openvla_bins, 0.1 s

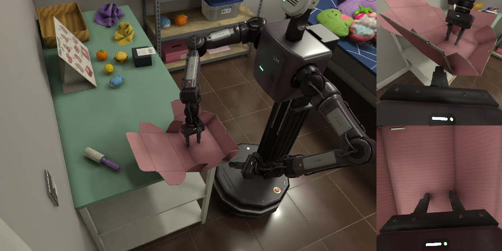R 26 88 1553, 4 79 61, -90 30 -32, 49. L 205 185 1419, -81 -2 59, 45 -66 60, 0. Base. Camera 2015, 4 -66 -75

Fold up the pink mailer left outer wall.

128 128 128 128 128 128 115 135 133 131 131 116 123 0 128 128 128
